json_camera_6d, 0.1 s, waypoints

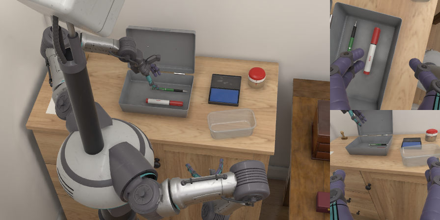R 116 159 1598, -11 -66 75, 99 -9 7, 83, tips 0 -50 96, 8 49 97, -8 49 97. L -28 -101 1840, 54 52 67, 0 79 -61, 48, tips 0 32 96, 8 -27 97, -8 -27 97. Camera 1531, -5 -63 -77
{"right": {"position": [0.116, 0.159, 1.598], "rotation": [-0.016, -0.748, -0.663, 0.994, -0.086, 0.073], "gripper": 0.083, "thumb": [0.000, -0.050, 0.096], "index": [0.008, 0.049, 0.097], "middle": [-0.008, 0.049, 0.097]}, "left": {"position": [-0.028, -0.101, 1.840], "rotation": [0.845, -0.332, -0.420, 0.004, 0.789, -0.614], "gripper": 0.048, "thumb": [0.000, 0.032, 0.096], "index": [0.008, -0.027, 0.097], "middle": [-0.008, -0.027, 0.097]}}

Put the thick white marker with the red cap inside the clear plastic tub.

{"right": {"position": [0.117, 0.160, 1.599], "rotation": [-0.016, -0.748, -0.663, 0.994, -0.086, 0.073], "gripper": 0.083, "thumb": [0.000, -0.050, 0.096], "index": [0.008, 0.049, 0.097], "middle": [-0.008, 0.049, 0.097]}, "left": {"position": [-0.008, -0.098, 1.882], "rotation": [0.819, -0.258, -0.513, -0.114, 0.802, -0.587], "gripper": 0.038, "thumb": [0.000, 0.026, 0.096], "index": [0.008, -0.022, 0.097], "middle": [-0.008, -0.022, 0.097]}}
